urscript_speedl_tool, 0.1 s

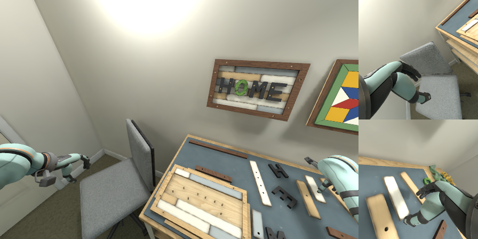R 646 546 279, 1 100 -1, 100 -1 3, 58, tips 12 4 105, 17 75 106, 3 74 106. L -368 414 275, 0 100 0, -17 0 -99, 42, tips 13 -12 105, 18 -67 105, 4 -67 105. Base. Head 0 27. Camera 621, 0 54 84, 100 0 0

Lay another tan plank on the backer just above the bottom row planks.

speedl(in_tool([-0.015, 0.224, 0.056, 0.00, 0.01, 0.47]), a=5) # right
rq_move(71) # right
set_thumb([0.000, 0.000, 0.000]) # right
set_index([0.000, 0.000, 0.000]) # right
set_middle([0.000, 0.000, 0.000]) # right
speedl(in_tool([0.000, 0.000, 0.000, 0.00, 0.00, 0.00]), a=5) # left
rq_move(122) # left
set_thumb([0.000, 0.000, 0.000]) # left
set_index([0.000, 0.000, 0.000]) # left
set_middle([0.000, 0.000, 0.000]) # left
set_base([0.000, 0.000, 0.00])
set_head([0.00, 0.00])
